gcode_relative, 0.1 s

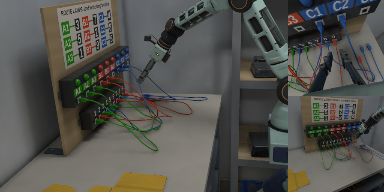R 655 -167 154, 59 3 -81, 7 -100 1, 27. Base. Camera 145 1249 570, 32 -89 -32, -95 -31 -7

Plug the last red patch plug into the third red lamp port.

G91 G1 X-17.9 Y-10.3 Z7.3 A0.2 B-0.1 C0.6 S27.1
